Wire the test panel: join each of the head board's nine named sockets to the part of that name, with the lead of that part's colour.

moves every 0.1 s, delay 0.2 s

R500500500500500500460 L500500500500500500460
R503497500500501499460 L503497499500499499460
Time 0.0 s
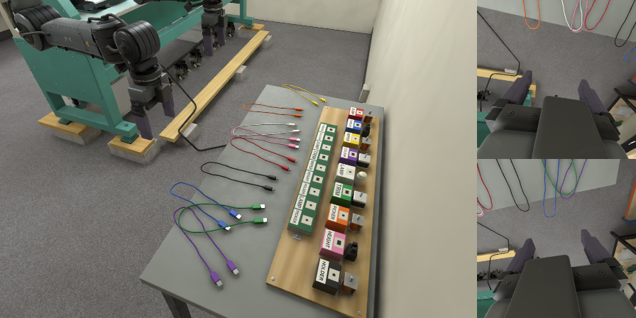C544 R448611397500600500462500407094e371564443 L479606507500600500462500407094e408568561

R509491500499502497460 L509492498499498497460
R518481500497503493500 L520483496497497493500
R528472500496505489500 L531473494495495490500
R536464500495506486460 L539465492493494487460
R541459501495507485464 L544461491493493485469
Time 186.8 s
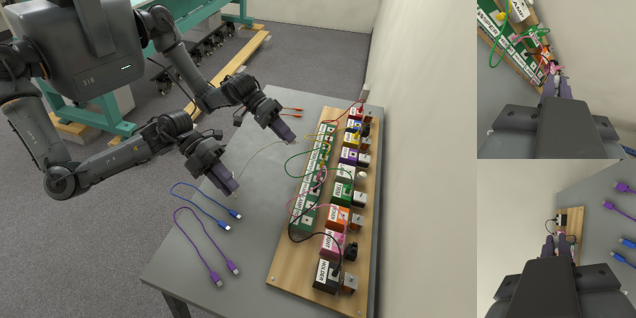C544 R498629357566545441444583501012e383643378 L539629403566546440508417445012e469656502

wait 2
R503501501501500499500 L504502501497497504500
R507502503502499499500 L510503501494493508500
R513503506504499498500 L519506502489486514500
R519503508506498497500 L527508504484480519500
R523504510508498496500 L532510505480476523500
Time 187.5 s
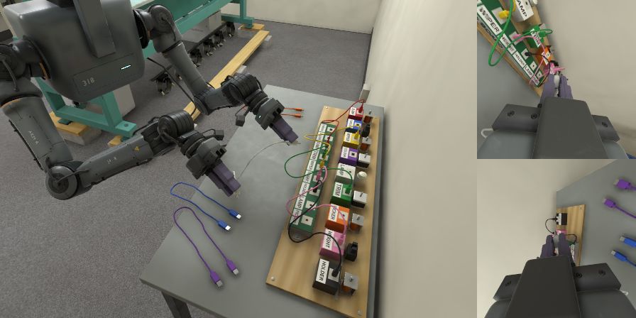C544 R500630358567546442445584503012e385645382 L542630404566548442519415452012e468656498

R525505511508498496500 L535511505477473525500
R525505511508498496500 L535512505477471524500
R525506511509498496500 L535512506477470523500e508484479
R525506512509498497500 L536511506476469522500e509481477
R525506512509498497500 L536511506476468522500e509478473
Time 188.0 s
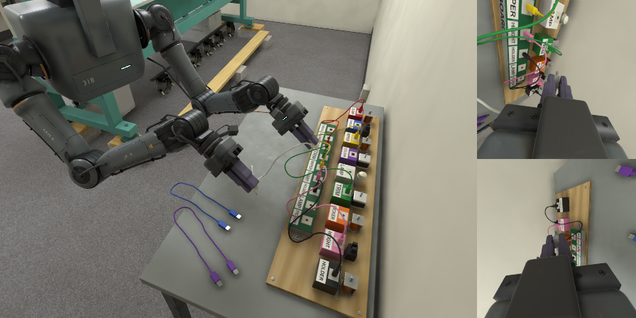C544 R513633363573549452451586514012e395646397 L561636406568557455567427509012e469650485

R525505511509498497500 L535511505476468521500e510474472
R524505511508498497500 L535511505477468519500e511470473
R522505511508498498500e513489509 L534512505478469517500e512467475
R520505510507499499500e511489502 L532514505480471515500e513466479
R514502506505499499500e508491500 L528518504485478511500
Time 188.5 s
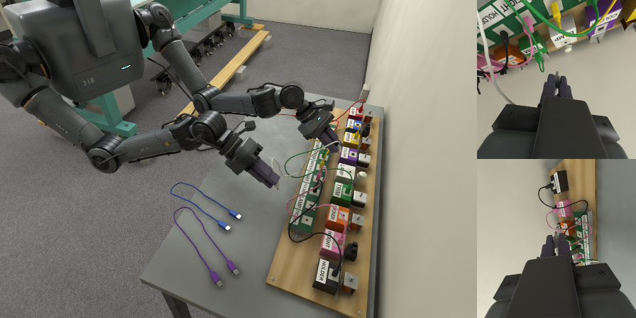C544 R527636370577552464455585527012e404642407 L580643409567567467561475575012e475635470

R508502504503499499500e504496500 L523522503491486506500
R503501503e502498500 L516523503496493503500
R501501501501500500500e501499500 L510520502e503491497
R500500500 L506514501
L502507500
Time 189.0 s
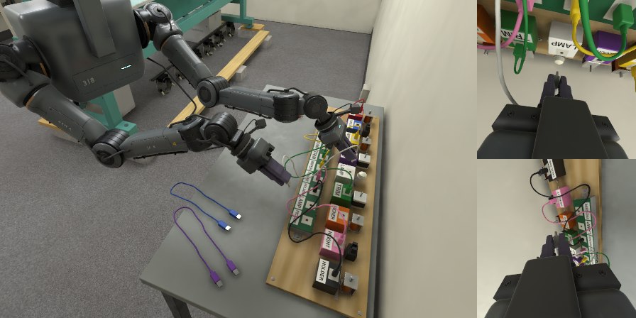C544 R532637373578554468455584532012e406639407 L593654411565571474538500593012e480624466

L501503501
hold
hold
hold
L500500500
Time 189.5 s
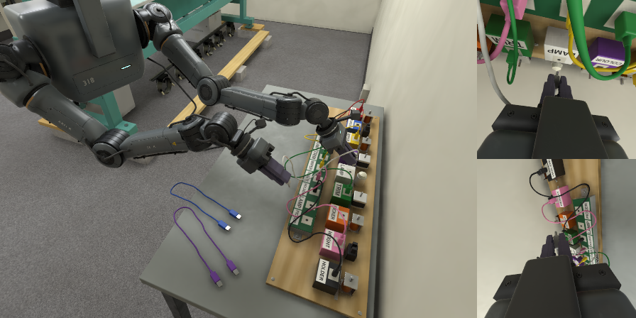C544 R532637373578554469455583532012e406639407 L594657411565571473538500593012e480624466

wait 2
L500504500
L500508500
L499512500499499499500
L499514500
L499513500
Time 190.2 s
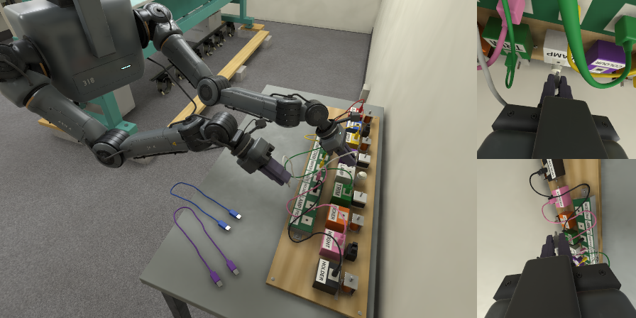C544 R532637373578554469455583532012e406639407 L594660411566570473537500593012e479625466

L500510500
L500507500
L500506500
hold
hold
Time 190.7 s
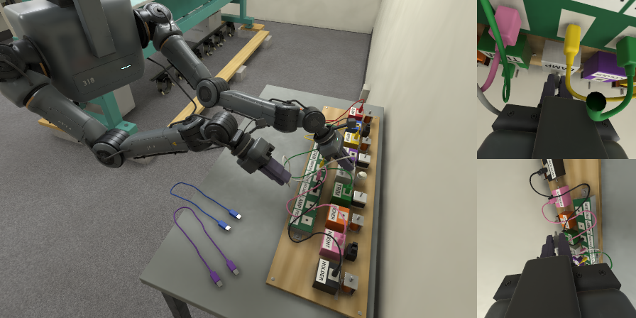C544 R532637373578554469455583532012e406639407 L594665411567570473537500593012e478626466

L498508500
L498512501
L497517501501500503500
L496523502502500504500e503494498
L495524502502500505500
L494527502
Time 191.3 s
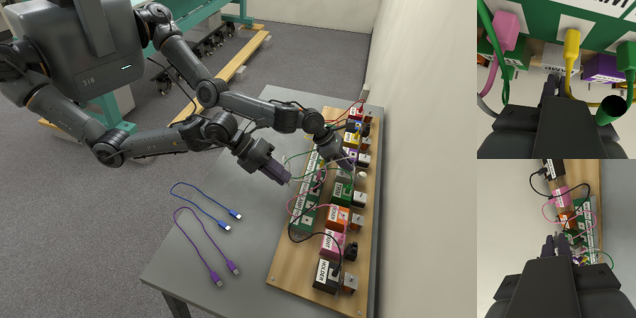C544 R533637373578554469455583532012e406639407 L594667411567570473537500593012e478626465

hold
hold
L493527503
hold
hold
